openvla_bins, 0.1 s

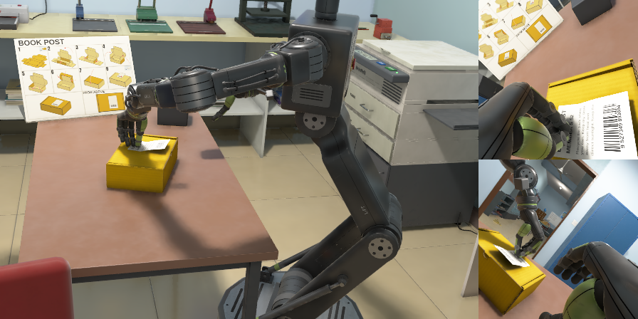R -103 -154 1830, -66 75 8, -66 -52 -54, 55, tips 15 12 124, 21 82 126, 4 82 125, -13 82 121, -28 84 109. L -307 -51 1721, -10 88 46, 38 46 -80, 0, tips 16 -42 123, 22 -50 125, 5 -49 124, -12 -47 122, -28 -49 110. Base. Camera 762, 8 -91 -40

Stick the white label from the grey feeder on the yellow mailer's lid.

128 128 128 128 128 128 145 128 128 128 128 128 128 128 128 128 128 128 128 128 128 128 127 128 127 127 125 127 0 128 128 128 128 128 128 128 128 128 128 128 128 128 128 128 128 128 128
